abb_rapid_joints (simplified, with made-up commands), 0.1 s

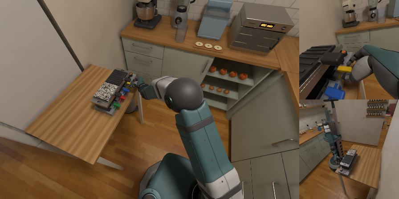R joints -58 49 96 -27 67, 408 630 55, -16 79 -59, 98 19 -2, 16, tips 15 25 124, 15 69 126, 6 43 74. Torso joints 639. Base. Head 33 56. Camera 0 212 698, 47 30 -83, 54 -84 0
MoveAbsJ [-58.2,48.8,96.4,-26.7,67.3], v10, fine, tool0;
g_MoveTo 16.1;
Set_thumb [15.0,24.9,124.1];
Set_index [15.3,69.2,125.6];
Set_middle [6.2,43.0,73.8];
Set_torso [638.6];
Set_base [0.0,0.0,0.0];
Set_head [32.9,56.1];

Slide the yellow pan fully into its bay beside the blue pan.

MoveAbsJ [-56.5,45.4,102.0,-28.8,67.3], v300, fine, tool0;
Set_thumb [15.2,24.3,124.1];
Set_index [15.4,69.7,125.5];
Set_middle [6.1,43.1,74.1];
Set_base [-0.1,0.0,0.0];
